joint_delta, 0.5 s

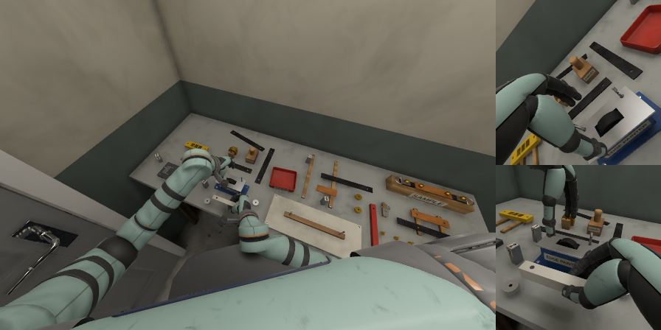R joints -3 14 -56 120 -12 -86 132, 314 -6 71, 37 53 -76, 82 -57 1, 10, tips 13 28 104, 18 51 105, 3 52 105. L joints 30 15 -40 104 48 -91 48, 424 -8 106, -1 -4 -100, -82 58 -1, 65, tips 12 0 105, 18 -78 106, 4 -78 106. Torso joints 372. Base. Head -12 53. Camera 74 -15 644, 57 -12 -81, -20 -98 0

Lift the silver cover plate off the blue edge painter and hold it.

R506519477408447583554490t502523490i499484493m500492496 L474490459447417593479500t500500500i500500500m500500500 B500500500
